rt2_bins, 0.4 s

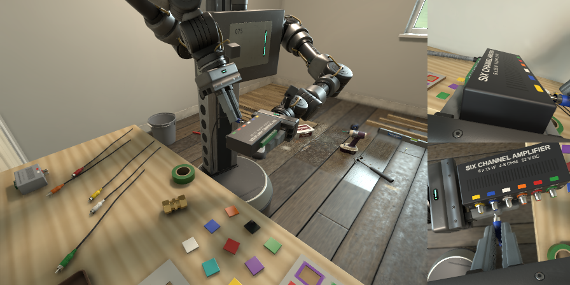R 474 -328 159, 47 17 -87, 34 -94 1, 10. L 555 -325 127, 34 -94 0, -94 -34 1, 60. Camera 867 -621 389, -73 43 -53, 52 85 -3

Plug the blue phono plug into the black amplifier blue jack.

0 130 128 129 128 128 128 255 128 128 128 128 128 128 140
